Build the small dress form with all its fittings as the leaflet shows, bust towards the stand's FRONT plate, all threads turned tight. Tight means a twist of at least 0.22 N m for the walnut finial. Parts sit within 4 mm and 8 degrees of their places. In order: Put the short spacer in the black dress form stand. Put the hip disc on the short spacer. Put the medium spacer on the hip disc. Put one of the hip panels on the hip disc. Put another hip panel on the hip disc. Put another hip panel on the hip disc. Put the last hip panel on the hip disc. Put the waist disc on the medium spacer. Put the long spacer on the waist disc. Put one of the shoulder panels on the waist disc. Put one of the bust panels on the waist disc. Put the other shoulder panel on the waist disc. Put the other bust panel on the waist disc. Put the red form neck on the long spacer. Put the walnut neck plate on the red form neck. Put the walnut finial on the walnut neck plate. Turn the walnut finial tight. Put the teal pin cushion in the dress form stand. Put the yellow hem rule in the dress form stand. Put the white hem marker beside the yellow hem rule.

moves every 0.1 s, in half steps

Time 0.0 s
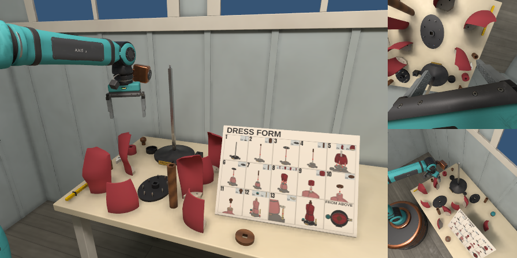C522 R438576485500600500400500490110

R498498498
E505500
E518501
E539502
E564504
E590505
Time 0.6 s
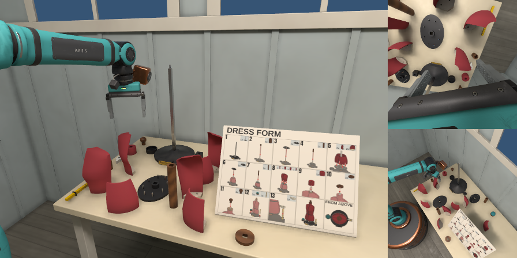C522 R438576485500600500400500490110

E614506
E636507
E655508
E670509
E682509
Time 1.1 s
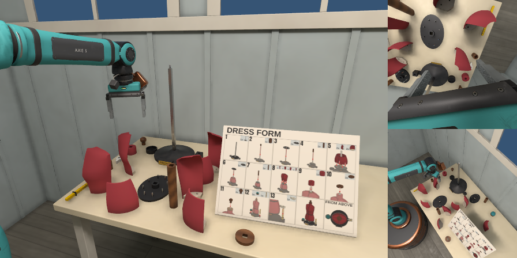C522 R438576485500600500400500490110

E691510
E695510
E696510
E691510
E683510
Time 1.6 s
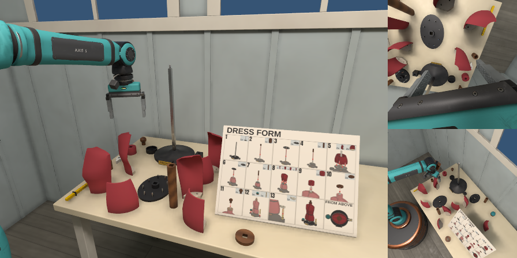C522 R438576485500600500400500490110

E671509
E656508
E638507
E616506
E592505
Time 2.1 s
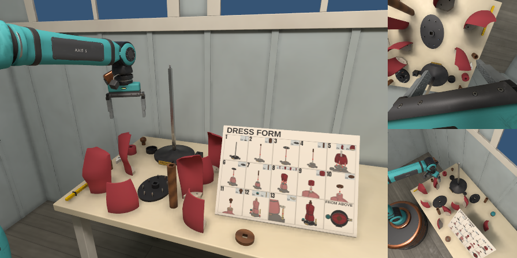C522 R438576485500600500400500490110

E566504
hold
hold
hold
hold
